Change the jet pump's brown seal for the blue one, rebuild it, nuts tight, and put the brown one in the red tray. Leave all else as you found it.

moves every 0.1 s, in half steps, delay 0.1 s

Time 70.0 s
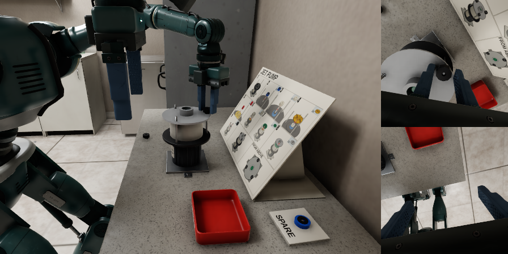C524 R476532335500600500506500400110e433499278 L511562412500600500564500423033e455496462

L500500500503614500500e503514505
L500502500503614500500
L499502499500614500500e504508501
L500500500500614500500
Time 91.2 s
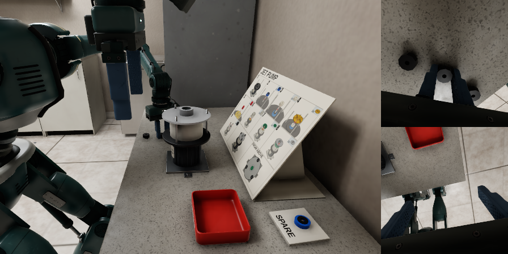C524 R476532335500600500506500400110e433499278 L471603455500600500413500451024e434515512

L500498500500498500500
L500492500
L500462500
L501430499500498500500
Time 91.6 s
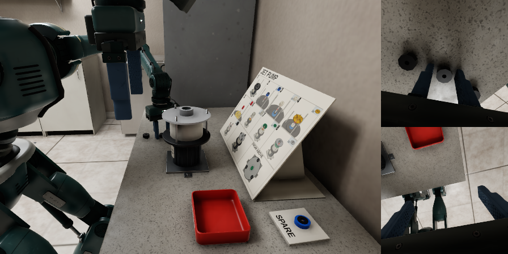C524 R476532335500600500506500400110e433499278 L471603455500600500413500450037e434515512

L501406496500482500500
L504398493500464500519e483456504
L508396485500456500500e490452496
L513398477500456500500e501452484
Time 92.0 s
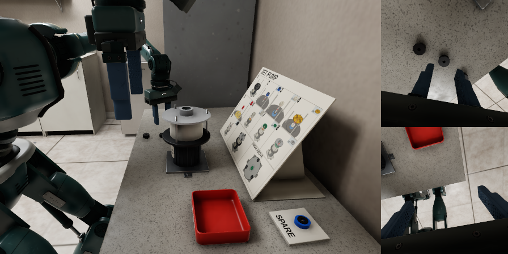C524 R476532335500600500506500400110e433499278 L472582454500600500423500436042e430505513

L518402465499456501500e511452472
L524410455499454501500e521452462
L532424440500454500500
L538440427500456500500
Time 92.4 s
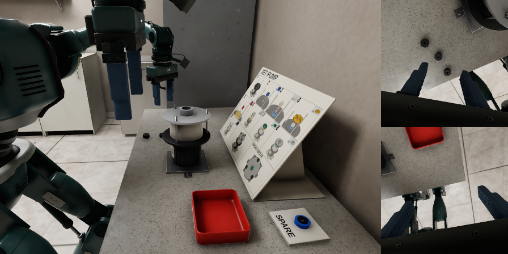C524 R476532335499600500506500400110e433499278 L475564448500600500445500416056e432498508

L545464417500456500500
L549482409500454500500e552476412
L552494407500454500500e551482404
L550498408499456499500
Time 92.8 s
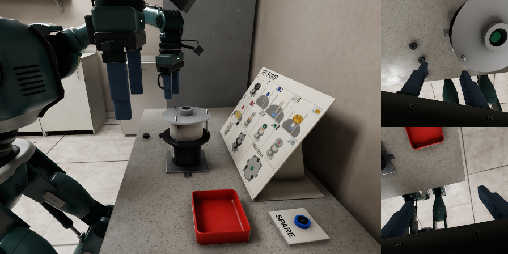C524 R476532335500600500506500400110e433499278 L484555431500600500476500403056e442491492

L544500418499460499500
L537500431499468499500
L522500461499482499500
L509502487
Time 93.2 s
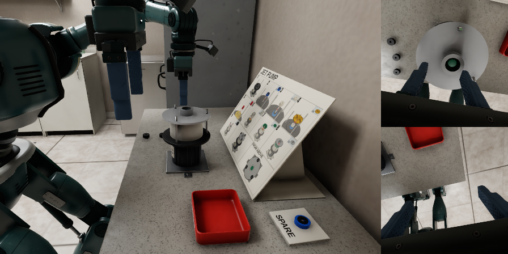C524 R476532335500600500506500400110e433499278 L494555413499600500505500400056e451490474

L501500501
L499500501500500500500
hold
L500504500
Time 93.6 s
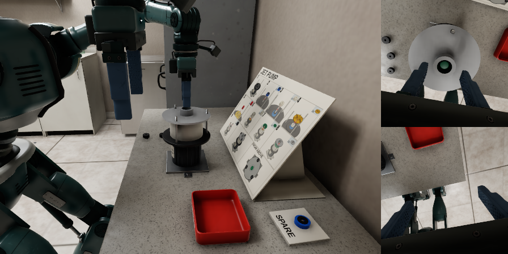C524 R476532335500600500506500400110e433499278 L495555411500600500508500400056e451491472

L501524501
L501544501e507512498
L501540501
L500522500501500499500
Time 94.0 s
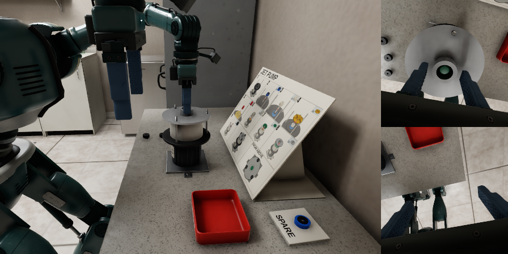C524 R476532335500600500506500400110e433499278 L495561411499600500508500400056e452492472

L500508500
hold
hold
L500500500500500500480
hold
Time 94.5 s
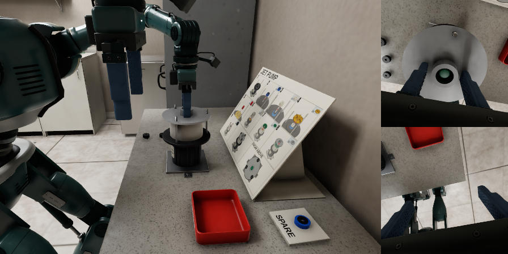C524 R476532335499600500506500400110e433499278 L495562411500600500508500400056e452493472

hold
hold
hold
hold
L500500500500500500493
hold
L500500500500500500504
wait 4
L500488500
L500478500
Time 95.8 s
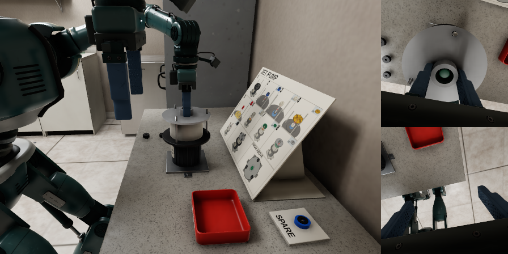C524 R476532335500600500506500400110e433499278 L495562411500600500508500400041e452493472

L500470500
L499470504
L490470526
L479470554
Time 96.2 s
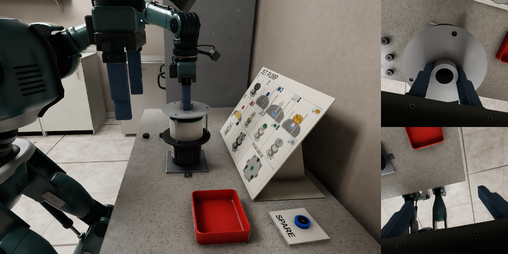C524 R476532335500600500506500400110e433499278 L495557411500600500508500400041e451491472

L469480580499500501500e463484574
L461492594e455492586
L459500600e448500591
L460504601e444506587
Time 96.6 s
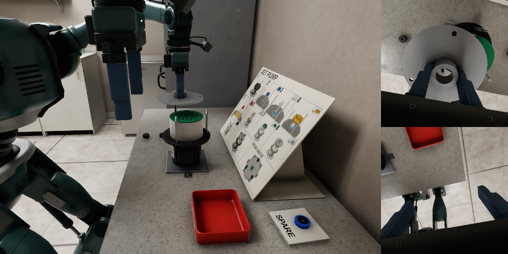C524 R476532335499600500506500400110e433499278 L489553427500600500508500400041e444489487

L460508601e442512583
L460512599e438516578
L460520599
L461528597
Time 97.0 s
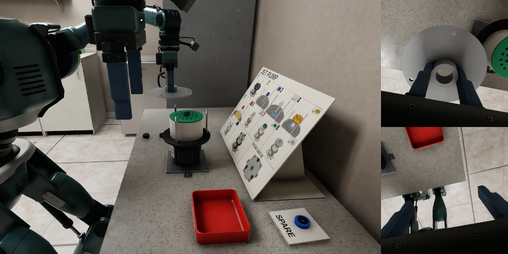C524 R476532335500600500506500400110e433499278 L481555448500600500508500400041e431491505

L464540594
L467550588
L469564580
L470574570
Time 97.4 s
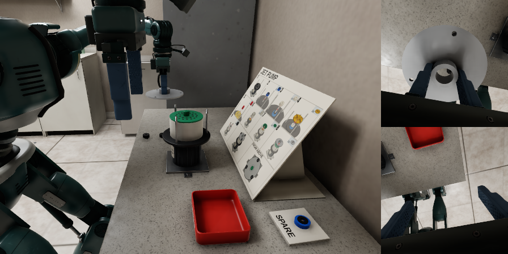C524 R476532335499600500506500400110e433499278 L473563469500600500508500400041e417500519

L475586558
L483594546
L488600532e489554512
L491600522
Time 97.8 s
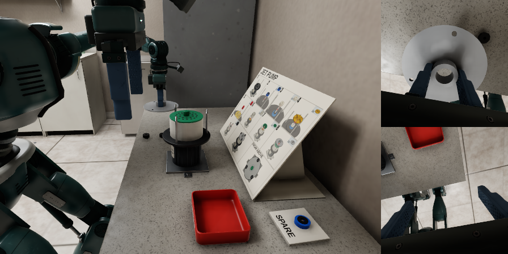C524 R476532335500600500506500400110e433499278 L468581481500600500508500400041e409511526

L495586512
L499566504
L500542500
L500524500
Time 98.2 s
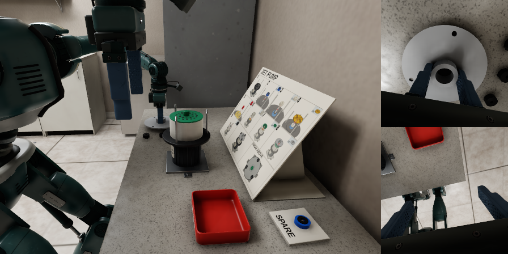C524 R476532335500600500506500400110e433499278 L466601484500600500508500400041e410519526

L500510500
hold
hold
L500504500
L500502500500500500514
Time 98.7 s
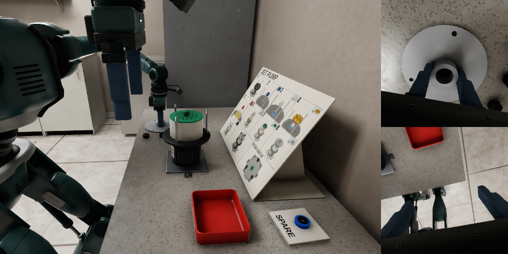C524 R476532335500600500506500400110e433499278 L466602484500600500508500400041e410519526

hold
L500500500
hold
L500492500
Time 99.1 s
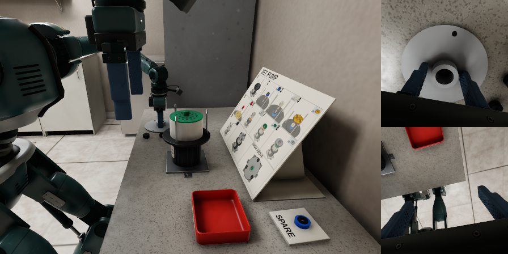C524 R476532335499600500506500400110e433499278 L466602484500600500508500400055e410519526

L501464499
L501432496
L502410491
L506400484500500500540
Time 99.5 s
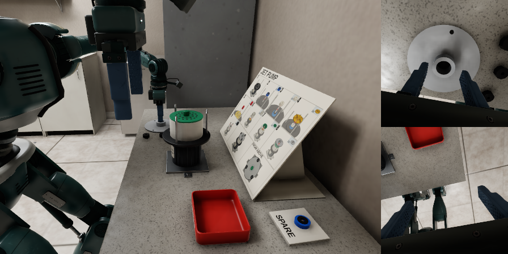C524 R476532335500600500506500400110e433499278 L467592484500600500508500400055e408518527

L513400471500500500540
L516406458500500503540
L521418444500500503540e544456475
L526428432500500500535
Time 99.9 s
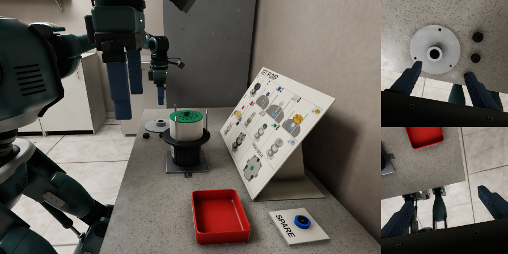C524 R476532335500600500506500400110e433499278 L469572477500600500508500400079e410512525

L531438423
L534448415
L536462409
L537472407e569464435
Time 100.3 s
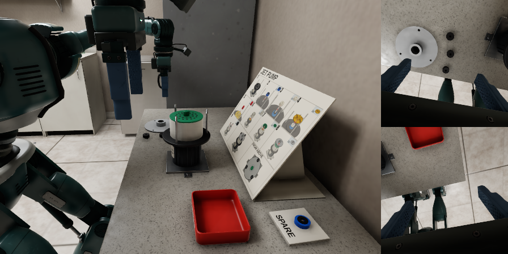C524 R476532335500600500506500400110e433499278 L477558457500600500508500400110e427501513

L539480406e566468430
L539486403e564478426
L539494403e561484420
L539496403
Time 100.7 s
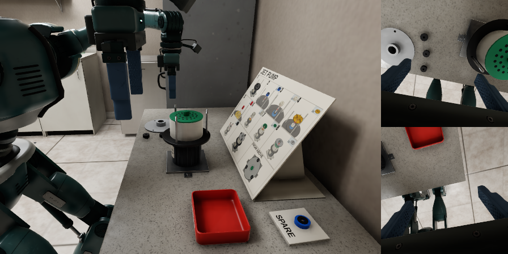C524 R476532335500600500506500400110e433499278 L485555437500600500508500400110e441496497

L539498403
L539500403
L535500413
L529500429
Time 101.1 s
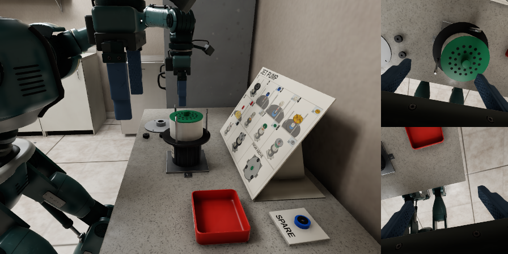C524 R476532335500600500506500400110e433499278 L493555416499600500508500400110e451496478

L516500461
L505500486
hold
hold
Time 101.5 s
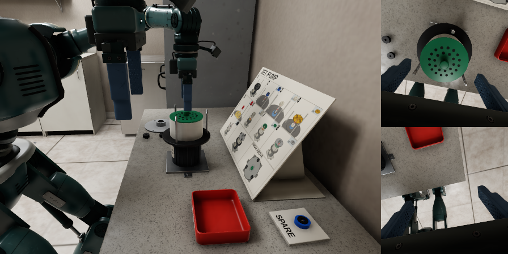C524 R476532335500600500506500400110e433499278 L495555411499600500508500400110e453497473

L501534501e503506500
L503568503
L500578503
L500566503
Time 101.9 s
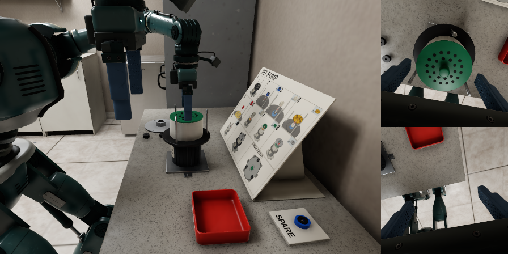C524 R476532335500600500506500400110e433499278 L495566411499600500508500400110e455501474

L500542500
L500522500
hold
hold
